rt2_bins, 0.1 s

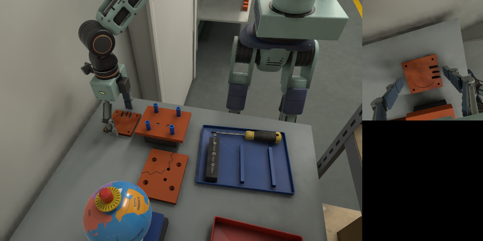R 426 -522 25, 1 -1 -100, -99 11 -1, 110. Base. Camera 902 -241 589, -65 -12 -75, -14 99 -3

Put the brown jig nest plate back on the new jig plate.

0 128 128 126 128 128 128 52 128 128 128
